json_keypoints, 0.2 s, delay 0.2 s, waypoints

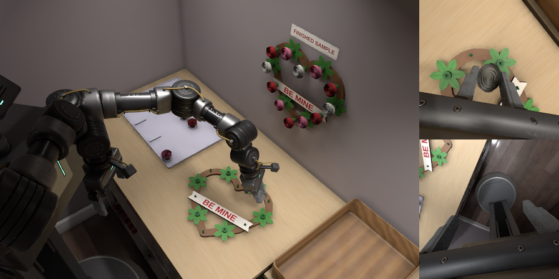R 316 21 418, 0 0 -100, 0 -100 0, 110. L 699 314 102, 34 -5 -94, -13 -99 0, 35. Base. Camera 700 -454 1190, -16 67 -72, 98 22 -2
{"right": {"points": [316.5, 20.7, 538.4, 316.5, 85.7, 418.4, 316.4, -44.3, 418.4]}, "left": {"points": [658.0, 319.7, 214.6, 694.9, 286.5, 101.9, 702.3, 341.3, 101.7]}, "base": [0.0, 0.0, 0.000]}

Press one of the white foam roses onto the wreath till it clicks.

{"right": {"points": [316.3, 21.1, 538.3, 316.3, 86.2, 418.4, 316.2, -43.8, 418.3]}, "left": {"points": [678.9, 286.9, 199.2, 715.6, 254.2, 86.5, 723.2, 307.2, 86.3]}}
